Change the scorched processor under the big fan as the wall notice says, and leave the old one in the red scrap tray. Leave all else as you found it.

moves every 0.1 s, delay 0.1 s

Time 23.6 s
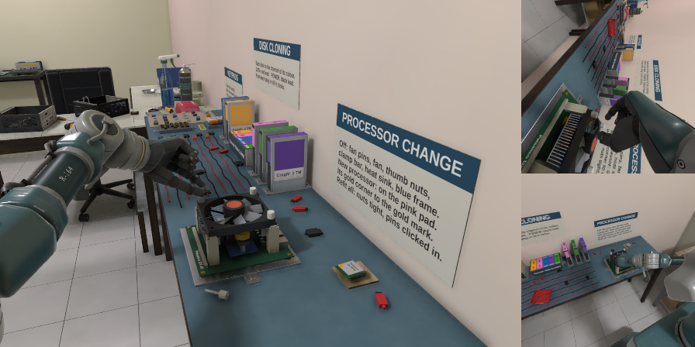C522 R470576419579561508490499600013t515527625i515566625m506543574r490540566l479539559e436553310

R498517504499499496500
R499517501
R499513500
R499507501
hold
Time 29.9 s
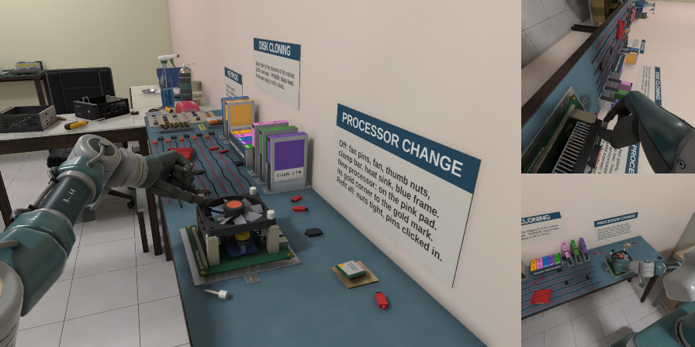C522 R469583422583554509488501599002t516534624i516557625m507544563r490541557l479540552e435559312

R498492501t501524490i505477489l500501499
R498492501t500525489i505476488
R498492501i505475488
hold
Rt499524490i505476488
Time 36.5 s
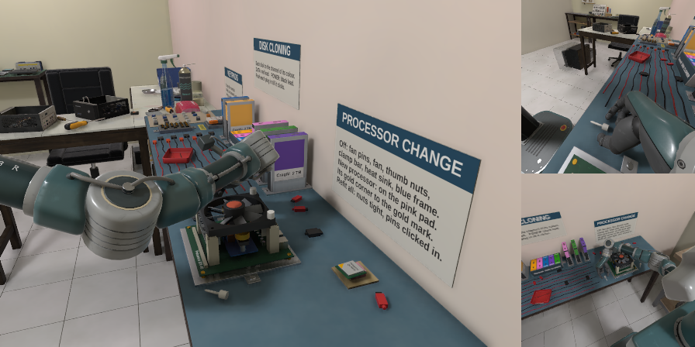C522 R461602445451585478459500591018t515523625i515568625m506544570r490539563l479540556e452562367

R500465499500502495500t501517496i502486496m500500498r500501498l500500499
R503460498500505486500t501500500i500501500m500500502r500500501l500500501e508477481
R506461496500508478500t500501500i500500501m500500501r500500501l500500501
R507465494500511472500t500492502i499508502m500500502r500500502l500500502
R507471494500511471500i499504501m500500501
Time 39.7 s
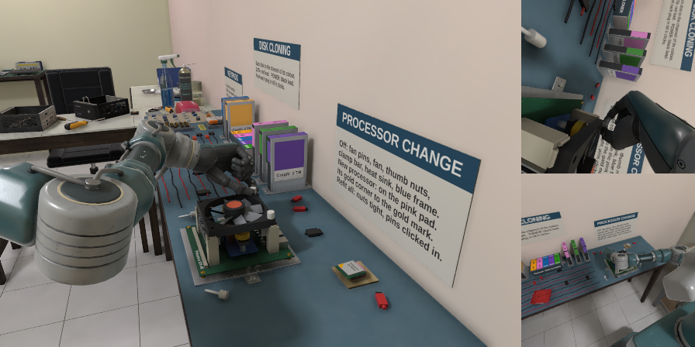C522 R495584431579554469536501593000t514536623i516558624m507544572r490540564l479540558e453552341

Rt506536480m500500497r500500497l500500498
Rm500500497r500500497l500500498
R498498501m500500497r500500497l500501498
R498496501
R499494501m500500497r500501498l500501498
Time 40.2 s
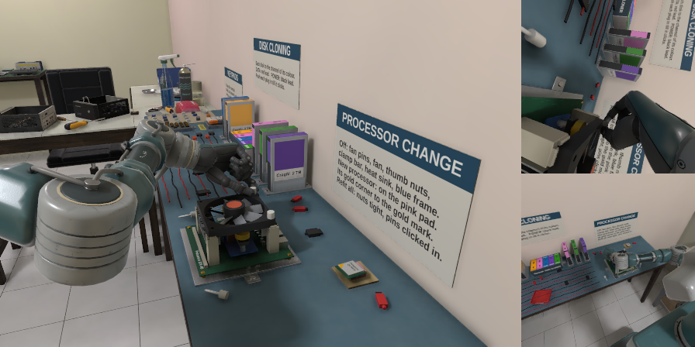C522 R495584431578554469536501593000t514537623i516558624m507544567r490540560l479540554e453552341

R499493501
R498492501
R498490501m500501498r500501499l500501498
R498489501
hold
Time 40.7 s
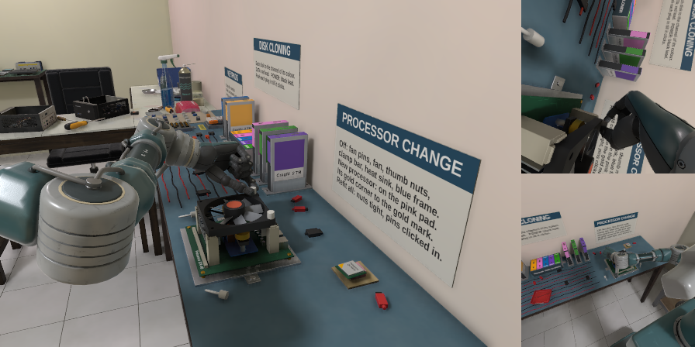C522 R495583431578554469536501593000t516536623i516558624m507544564r490541557l478541552e453551341

R498493502t503535481r499501499
R497492502
hold
Ri507466479r500501499
R498502500t506528487i505472485
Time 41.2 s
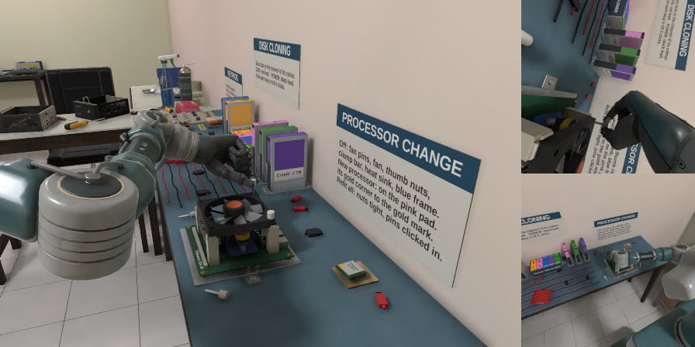C522 R495579431579553469536500593000t512537623i516557624m507545563r490542556l478542551e453550341

R499498499t506523490i504476488
R499494499t506520493i503479491r500501500
R499490499t505517494i502482492
R498487500t503516494i500484493
R497484501500500502500t502515495i499485494
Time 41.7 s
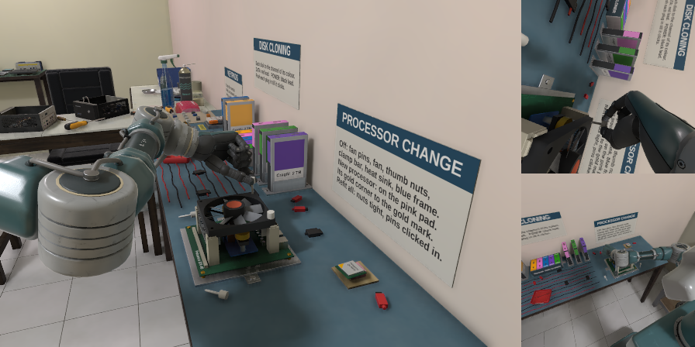C522 R495577431579554469536501593000t514536623i520558624m507545563r490543556l478542551e454549341

R493486506501498507500t504514495i501486495e503488501
R488490510502497515500i501487495
R483495514503495522500t505511496i501490496
R479496517505494526500t504506498i501495498
R478497518505494528500t503504499i500497499
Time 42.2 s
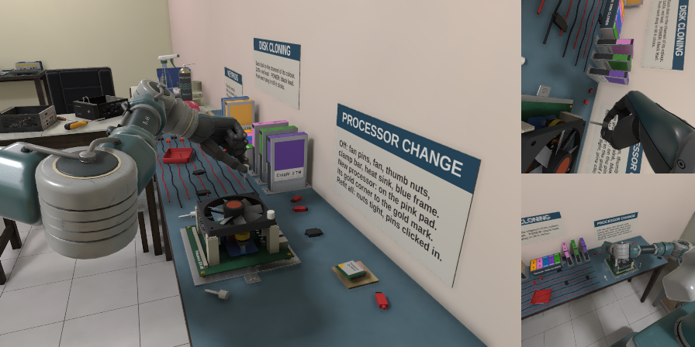C522 R491572434568568473532505595001t513535623i516557624m507545563r490543556l478542551e455544343

R478498518505494529500l500500501
R479501518505493530500t501507499i500495499
R481505516505493530500t501506499i501496499
R483511515505494529500t501505499m500500501r500499501
R485517514505494529500t501506498i501494498
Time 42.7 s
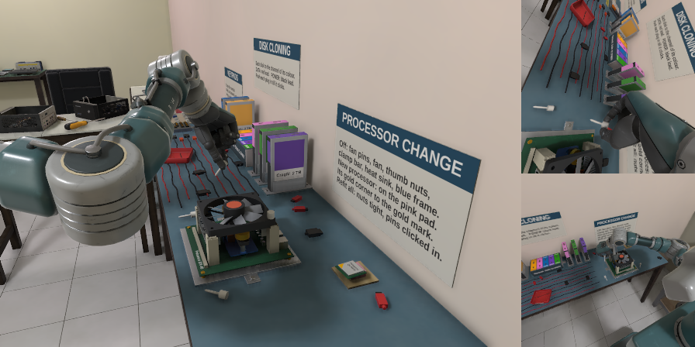C522 R479573444528595486517510598003t515534624i516559625m507545563r490543556l478542551e456544348

R486521513505494529500
R487524511505494529500
R487525511505494529500
R487525512505494529500
R488528512505494527500t501507498
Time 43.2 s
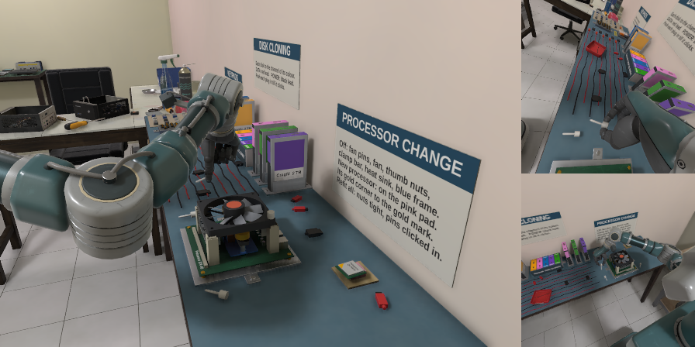C522 R470584450478597494502507600003t514534624i516559625m507545564r490542557l478542552e455554355

R490532510504495523500e492522521
R492533506503497515500e493519516
R495529503501498507500t501508498i501493498e494513509
R497523501t501507498i501494498r500501499
R499516500t501506499i501495499
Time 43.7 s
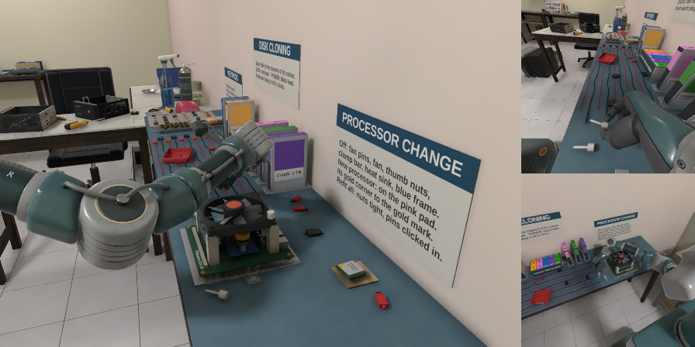C522 R465599454446584496493500600002t514534624i516558625m507545564r490542557l478542552e451564363

R499510500r499500500
R499504500r500499501
Rt500507498i500493498
Rt500508497i501491497
Rt500510497i501490497r500501499
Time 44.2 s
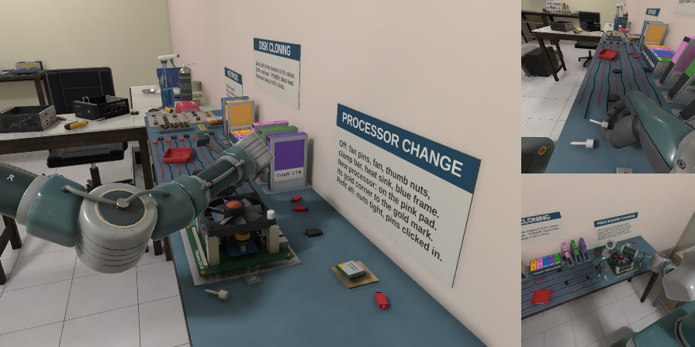C522 R465603454447584496493500600002t515535624i516559625m507545564r490542557l478542552e450566364

Rt500505499i501495499r500500499
Rt500500501i500501500r500499500
Rt500499500i500501500r500500501
Rt500498500i500502500
Rt500497500i500502500
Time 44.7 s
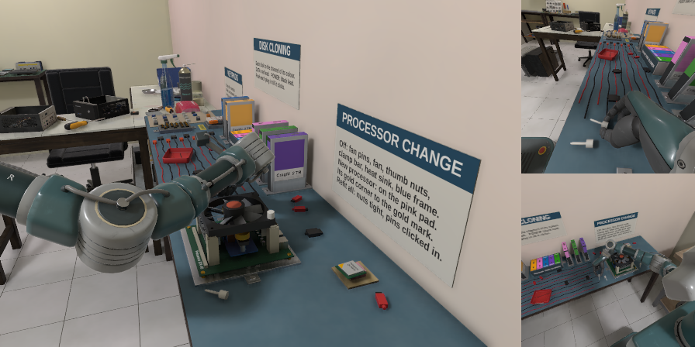C522 R465603454447584496493500600003t515535624i516561625m507545564r490542557l478542552e450566364

Rt500496500i500502500
Rt500492500i500505500m500500502r500500502l501498502
Rt499491501i499504500m500499507l500499503
Rt499491501m499500505r500497504l501498505
Rt499493501i499502500m499500502r500499503
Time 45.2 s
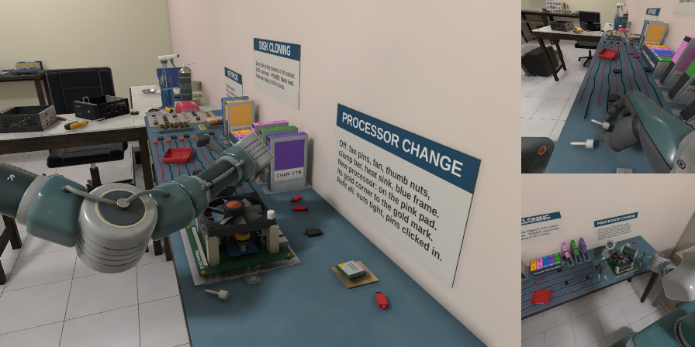C522 R465603454447584496493500600010t516529624i516565625m507544566r490542559l478540553e450566364

R499498500i499502500m500499504l500500503
R499493500t498495500r500500502l500500502
R500484499500501498500i500501500m500499504r500500502l500500502
R501472497501501495500t500503500i500499500r500500502
R504464492501501488500m500501502r500500502
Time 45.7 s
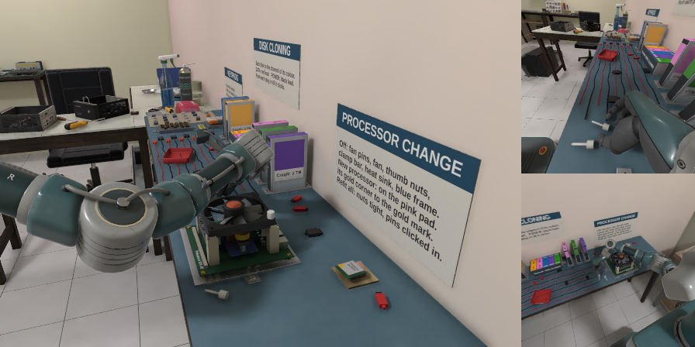C522 R465601454447585496493500600018t514522624i515568625m507543573r490541563l478539558e451565363

R507459485501501480500t501504500i500499500m500501501l501500501
R510459480501501474500
R512460478502502471500r500499501e504473465
R514466475502502470500
R516476471502502470500
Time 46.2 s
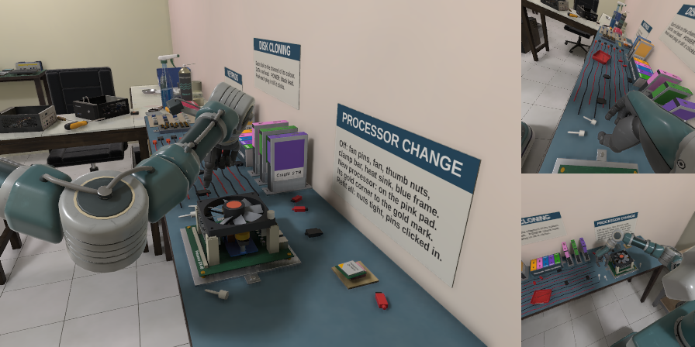C522 R471582446480598500495500600014t515526624i515567625m507544574r490541565l479539560e454554349

R519487467501501470500
R522495464501501470500
R524499462501502470500
R525501461502502470500
R525502462502502470500
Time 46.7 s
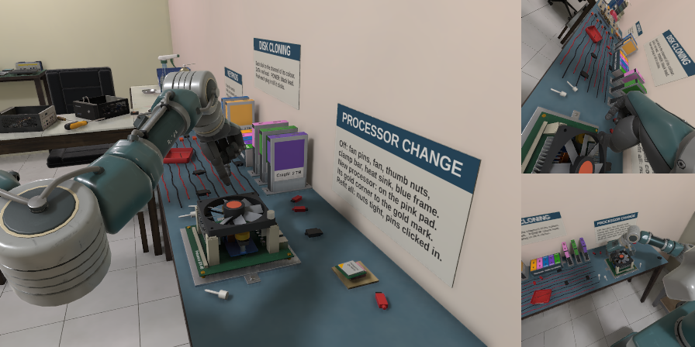C522 R484575429533594503498498600014t515527624i515567625m507544574r490540566l479539560e449549328

R525503462502502470500
R524503464501502471500
R522503467501502474500
R517504474501501479500
R512507481501500484500
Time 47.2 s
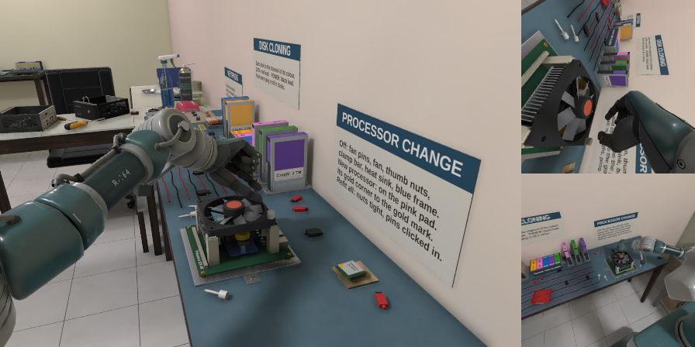C522 R499575410575566504499494600014t515527624i515567625m507544574r490540566l479539560e436551308

R507511489500500490500
R503516496
R500516500
R499514501
R499509500
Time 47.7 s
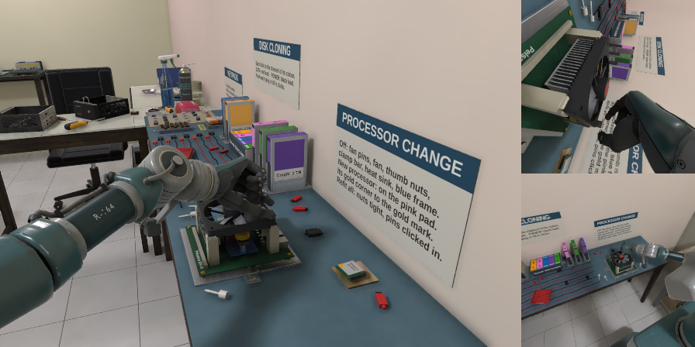C522 R504581405584554505498494600014t515527624i515567625m507544574r490540566l479539560e430554304

R499504500
hold
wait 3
R499499501
R499498501
hold
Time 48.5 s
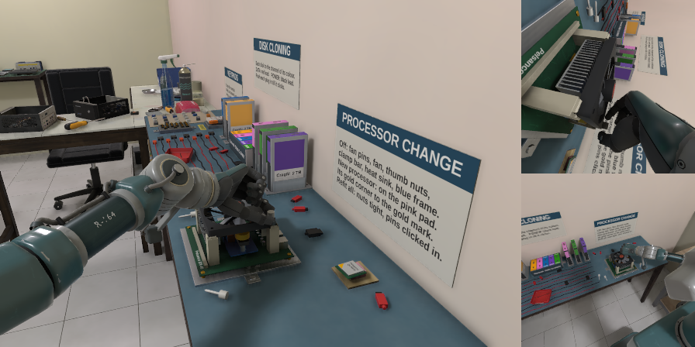C522 R504584405584554505498494600014t515527624i515567625m507544574r490540566l479539560e430555304

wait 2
Rt500506500i501494500
Rt500510500i501490500
Rt500511497i501489497m500500499r500500499l500500499
Rt500501500i500498500m499500500r499500500l500499500
Rt501505498i501495498
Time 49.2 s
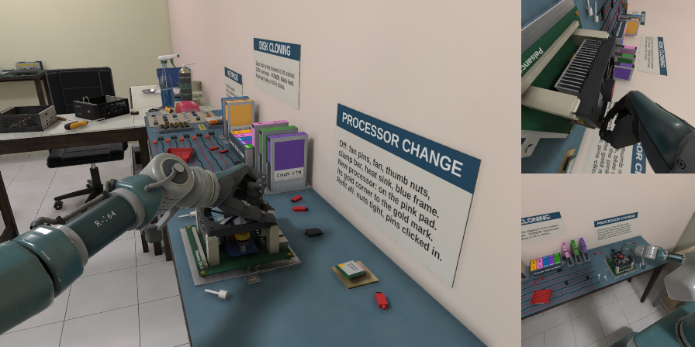C522 R504583405584554505498494600002t515534624i516559625m507544574r490540566l479539559e430554304

R498499501t502521493i504479492m500500498r500501498l500500498
Rt505536482i507466481m500500497r500500497
Rt505540478i507462476l501500497
Rm500500497r500500497l501501497
Rt506537479i507463477m500500497r500500497
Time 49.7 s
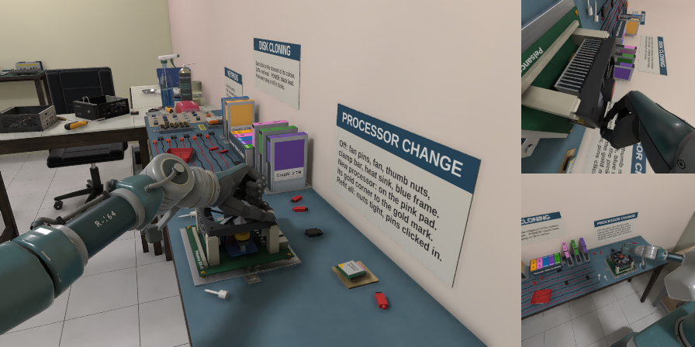C522 R504584405584554505498494600000t515536623i516557625m506544571r490540563l479539557e430555304

R498498501t506535482i507465480m500500497l501501498
R498497501t505532484i506468482m500500497r500501497l500500498
R498495501t505529486i506470484m500500497l500500498
R498494501t505527488i505473487m500500497r500501497l500500498
R498492501t503524489i504476488m500500497l500501498
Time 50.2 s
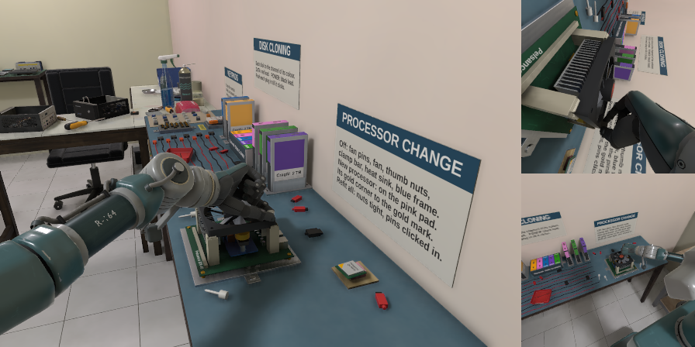C522 R504583405584554505498494600000t515536624i516557625m506544566r490541559l479540553e430554304

R498491501t502523490i504477489m500500497r500501498
R498490501t501521491i503479490m500501498
R498489501r500501499l500501499
Rt500522491i501477489r499502499
Rt499524490i498476488
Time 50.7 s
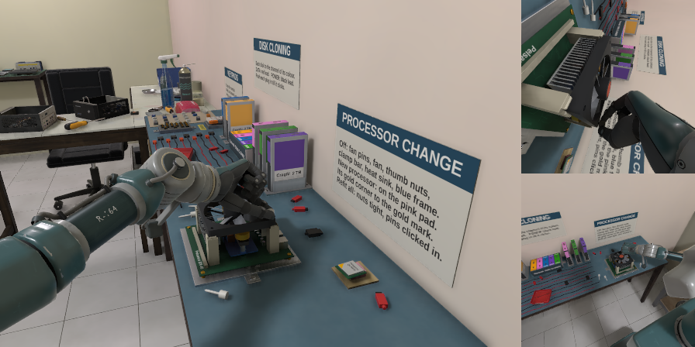C522 R504581405584554505498494600001t519535624i523557625m506545563r490542556l478542551e431553304

Rt499525489i499475487
R497495501i502476488
hold
R497495501
R498494501
